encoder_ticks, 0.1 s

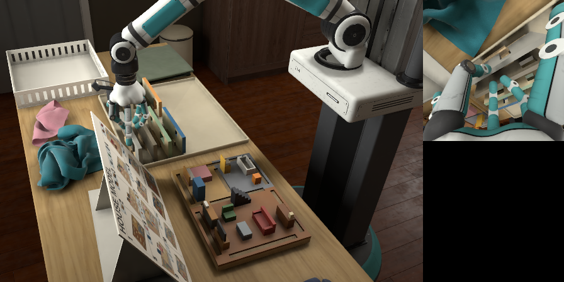R joints 14 52 76 0 51 165, 686 -151 99, -1 0 -100, -100 -3 1, 26, tips 0 -20 146, 112 -36 130, 12 18 146, -13 17 146, -112 -36 130. Torso joints 683. Base. Camera 920 954 867, -34 -73 -60, -92 40 3
2203,2644,2917,2050,2634,3921,26,0,-20,146,112,-36,130,12,18,146,-13,17,146,-112,-36,130,683,0,0,2048

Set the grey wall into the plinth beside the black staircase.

2202,2649,2921,2049,2617,3928,24,0,-19,146,113,-36,130,12,16,146,-11,16,147,-113,-36,130,683,0,0,2048
